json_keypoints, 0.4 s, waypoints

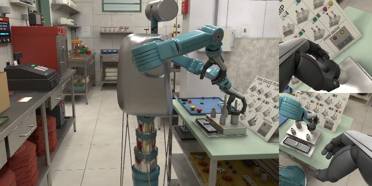R 258 -323 334, -35 43 -83, 94 13 -33, 40, tips 15 19 125, 21 74 125, 4 74 125. L 477 -122 120, 1 -3 -100, -100 -10 -1, 53, tips 15 -12 125, 24 -81 126, 6 -80 126. Base. Camera -53 -1414 529, 1 97 -23, 100 -1 0
{"right": {"points": [300.4, -374.4, 434.0, 230.1, -326.4, 344.3, 286.4, -318.8, 324.4], "thumb": [15.2, 19.0, 124.6], "index": [21.1, 74.4, 125.1], "middle": [4.2, 74.0, 124.9]}, "left": {"points": [475.8, -118.4, 240.3, 440.2, -125.5, 120.1, 513.3, -118.5, 120.5], "thumb": [15.3, -12.3, 124.8], "index": [23.7, -81.1, 126.0], "middle": [6.5, -80.3, 125.7]}, "base": [0.0, 0.0, 0.000]}

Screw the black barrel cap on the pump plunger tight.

{"right": {"points": [300.6, -374.8, 433.9, 230.4, -326.7, 344.1, 286.6, -319.0, 324.4], "thumb": [15.3, 19.1, 124.6], "index": [21.1, 73.9, 125.2], "middle": [4.1, 73.6, 124.2]}, "left": {"points": [473.7, -118.7, 239.4, 447.2, -136.8, 119.4, 503.1, -105.3, 119.5], "thumb": [15.0, -12.6, 124.8], "index": [23.7, -72.0, 126.0], "middle": [6.5, -70.6, 125.7]}, "base": [0.0, -0.1, 0.000]}
